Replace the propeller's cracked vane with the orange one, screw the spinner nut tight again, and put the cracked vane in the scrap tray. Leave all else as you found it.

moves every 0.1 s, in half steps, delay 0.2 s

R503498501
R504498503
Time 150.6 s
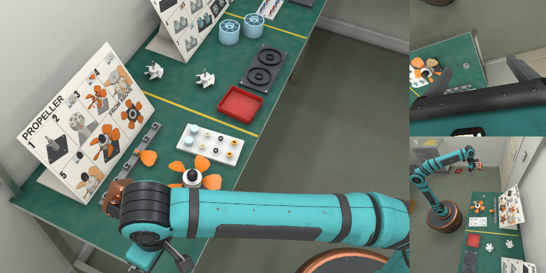C554 R482707320500600500451500413110

R504500507
R506504519
R510508531500500500495
R512516546
R515522560500500500496
R518528573
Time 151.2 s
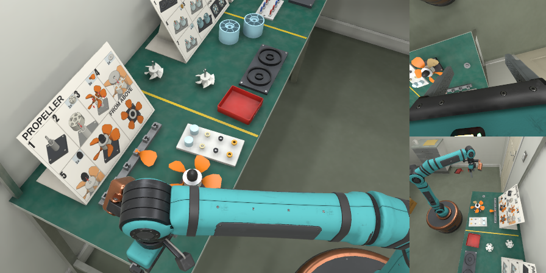C554 R482708322500600500451500413105

R521534587500500500496
R524536597
R525538603501500502496
R526538605
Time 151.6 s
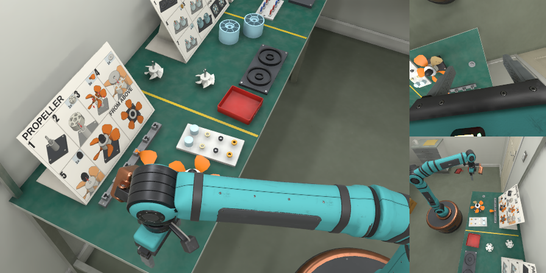C554 R484712332501600500451500413097

R526538605501500502495
R526538604
R525538605500500500496
R523536606
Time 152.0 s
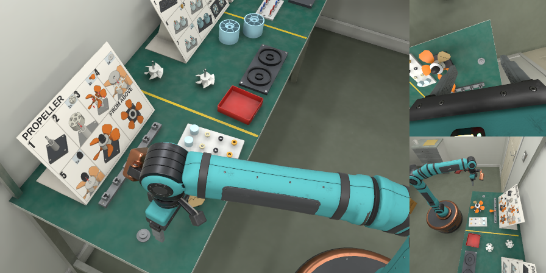C554 R488718348500600500451500413088

R522536605502500499496
R522538605
R523538604502500499496
R526540605
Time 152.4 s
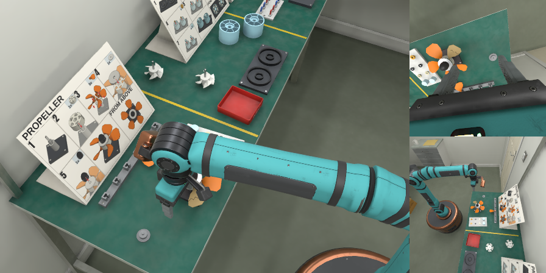C554 R491724364500600499451499413080

R528540604501500502496
R528540604
R525540603503500501495
R522542593
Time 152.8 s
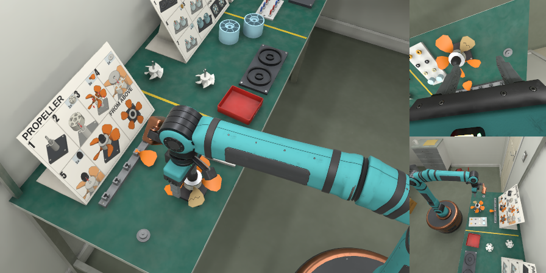C554 R495732382500600499451499413072

R519544579502500499496
R514544554
R511542533
R508536514
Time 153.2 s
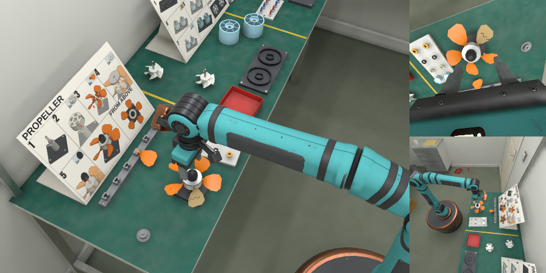C554 R498739397500600500451500413063

R506530506
hold
R502510499500500500503
hold
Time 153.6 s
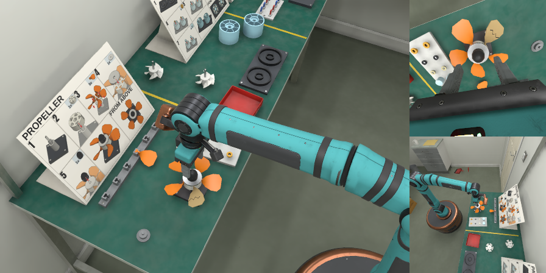C554 R499744400500600500451500413063

R501500497500500500496
R502498499
hold
hold
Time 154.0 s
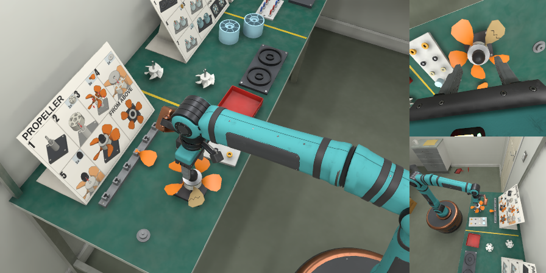C554 R499746400500600500451500413062

hold
hold
hold
R502496499
R503494498
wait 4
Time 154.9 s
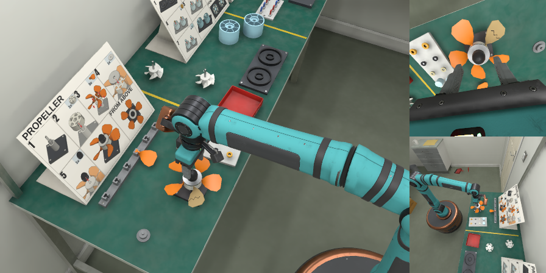C554 R499745400500600500451500413062

E510504
E534514
E569529
E603543
E625552
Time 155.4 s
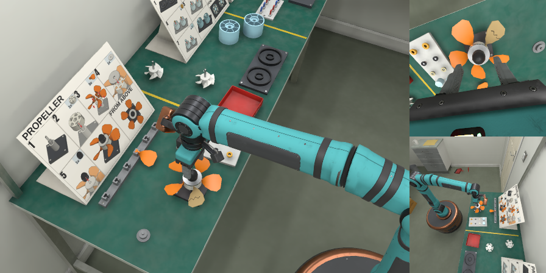C554 R499745400500600500451500413062

E631554
E618549
E588536
hold
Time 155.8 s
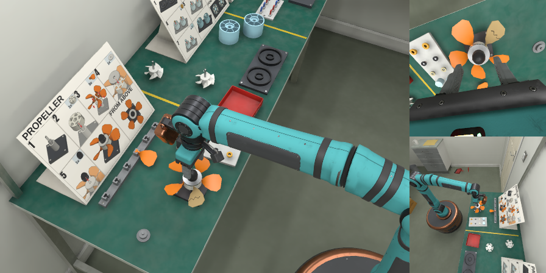C554 R499745400500600500451500413062

hold
hold
hold
hold
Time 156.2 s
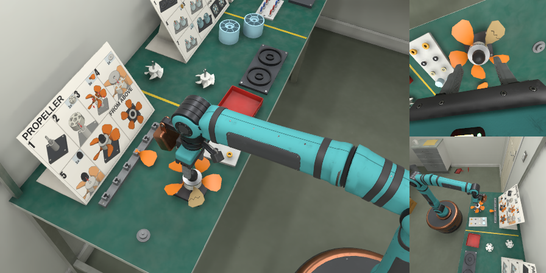C554 R499745400500600500451500413062

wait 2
R499506498500500500496
R499514498501500502490
R497526499
R498536501501500502494
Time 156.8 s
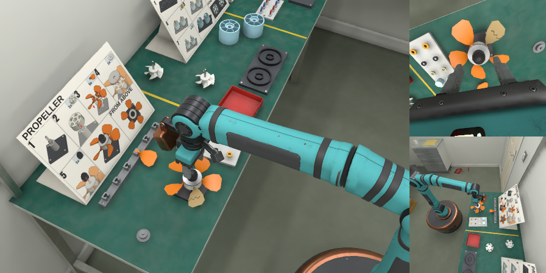C554 R499745400500600500451500413058

R498540501
R499542503
R500536500
R500530500
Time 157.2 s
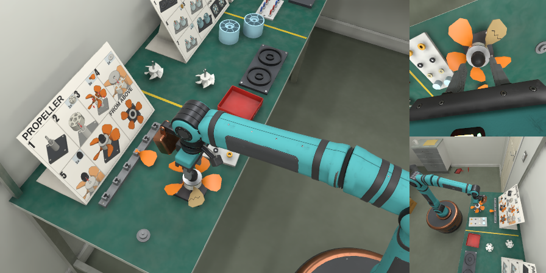C554 R499750400500600500451500413046

R502518499
R502508499500500500503
hold
R502498499500500500495
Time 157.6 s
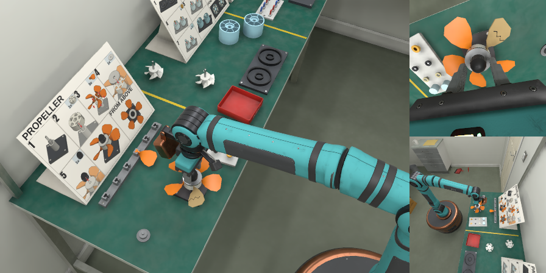C554 R499756400500600500451500413046

hold
hold
hold
hold
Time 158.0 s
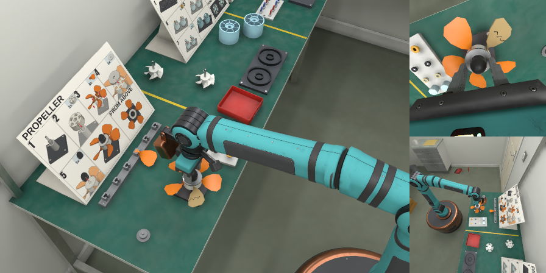C554 R499756400500600500451500413044

hold
R499502498
R499504498500500500503
R501508497
R501508497500500500495
R501508497
R499506498
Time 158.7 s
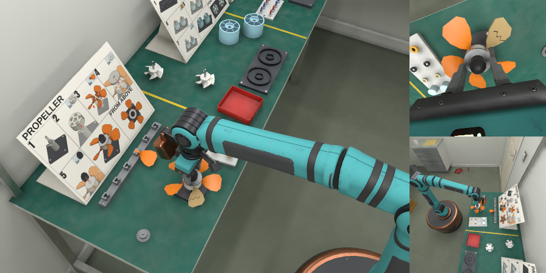C554 R498757400500600500451500413047

hold
hold
hold
hold
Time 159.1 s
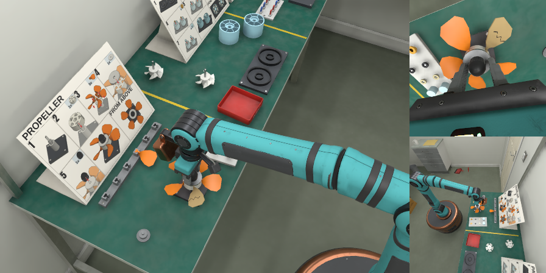C554 R498758400500600500451500413042

hold
hold
R503498501500500500494
R503500501
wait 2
R502498499500500500464
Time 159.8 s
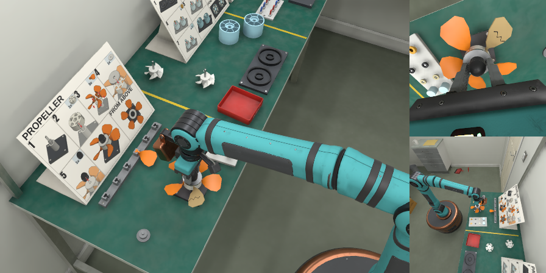C554 R498758400500600500451500413036

hold
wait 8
R502498499500496500500
R502498499500494500500
R502496499500490500500
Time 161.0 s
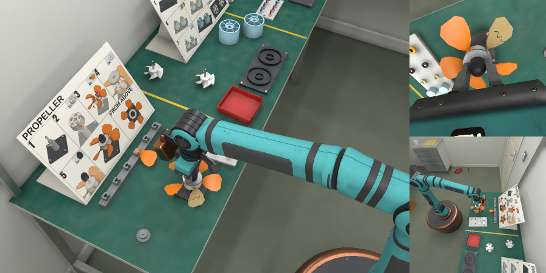C554 R498759400500600500451500413031

R502496499500490500500
R502496499500488500500
R502498499500490500500
R502498499500490500500
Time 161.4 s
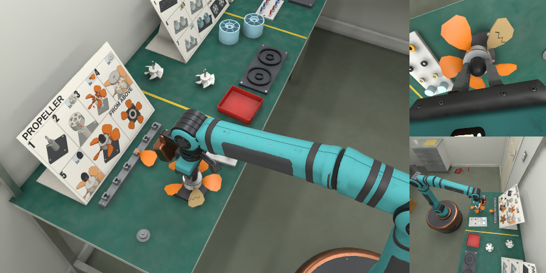C554 R498759400500600500454500411031

R502498499500490500500
hold
R502498499500494500500
hold
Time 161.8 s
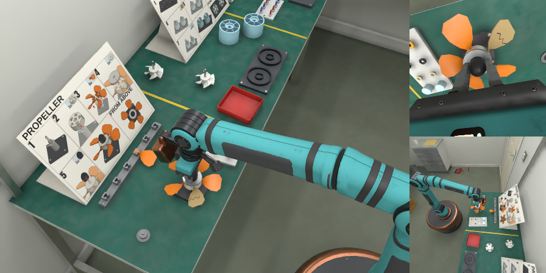C554 R498759400500600500459500409031

hold
hold
R502498499500500500504
hold
hold
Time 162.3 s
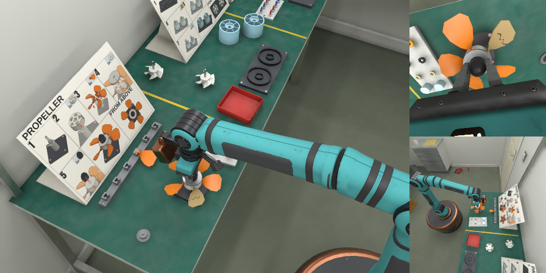C554 R498759400500600500460500408031

hold
hold
hold
R502498499500498500500
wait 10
R502498499500492500500
R502498499500480500500
R502498499500468500500
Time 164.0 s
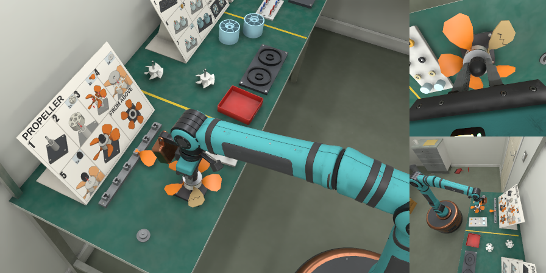C554 R498759400500600500461500408031

R502498499500460500500
R502498499500458500500
R502498499500456500500
R502498500500456500500
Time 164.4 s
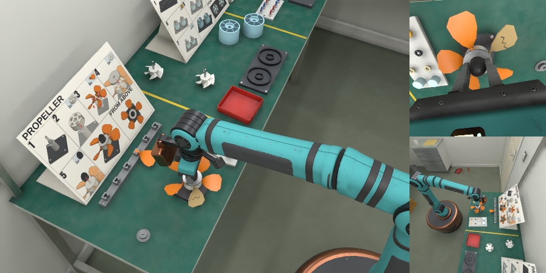C554 R498759400500600500476500403031

R502498500500456500500
R502498500500456500500
R502498500500458500500
R502498500500458500500
